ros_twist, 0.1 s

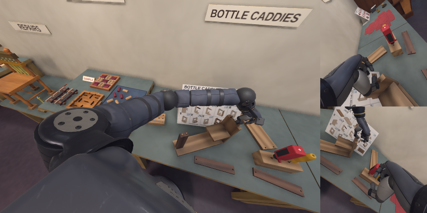R 468 -361 315, 0 1 -100, 88 48 1, 7, tips 18 31 106, 18 63 108, 7 44 74, -10 40 66, -21 39 59. L 614 -102 225, 0 0 -100, -67 74 0, 6, tips 17 -31 105, 18 -62 108, 6 -43 74, -10 -40 66, -22 -39 59. Base. Head 40 51. Camera 108 49 726, 48 41 -77, 64 -77 0

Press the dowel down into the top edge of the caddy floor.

right_twist: {linear: {x: 0.000, y: 0.000, z: 0.000}, angular: {x: 0.00, y: 0.00, z: 0.00}}
right_gripper: {position: 0.007}
right_thumb: {thumb_x: 0.000, thumb_y: 0.000, thumb_z: 0.000}
right_index: {index_x: 0.000, index_y: 0.000, index_z: 0.000}
right_middle: {middle_x: 0.000, middle_y: 0.000, middle_z: 0.000}
right_ring: {ring_x: 0.000, ring_y: 0.000, ring_z: 0.000}
right_little: {little_x: 0.000, little_y: 0.000, little_z: 0.000}
left_twist: {linear: {x: 0.001, y: 0.000, z: -0.041}, angular: {x: 0.00, y: 0.00, z: 0.00}}
left_gripper: {position: 0.006}
left_thumb: {thumb_x: 0.000, thumb_y: 0.000, thumb_z: 0.000}
left_index: {index_x: 0.000, index_y: 0.000, index_z: 0.000}
left_middle: {middle_x: 0.000, middle_y: 0.000, middle_z: 0.000}
left_ring: {ring_x: 0.000, ring_y: 0.000, ring_z: 0.000}
left_little: {little_x: 0.000, little_y: 0.000, little_z: 0.000}
cmd_vel: {linear: {x: 0.000, y: 0.000}, angular: {z: 0.00}}
head: {pan: 0.00, tilt: 0.00}
